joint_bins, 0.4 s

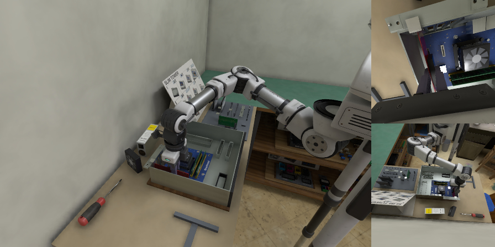R joints 13 105 -93 107 -77 83 71, 604 318 64, 1 0 -100, 37 -93 0, 12. Torso joints 557. Base. Camera 228 666 623, 56 -61 -56, -73 -68 0

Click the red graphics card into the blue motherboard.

128 126 125 128 126 126 128 1 128 128 128 128
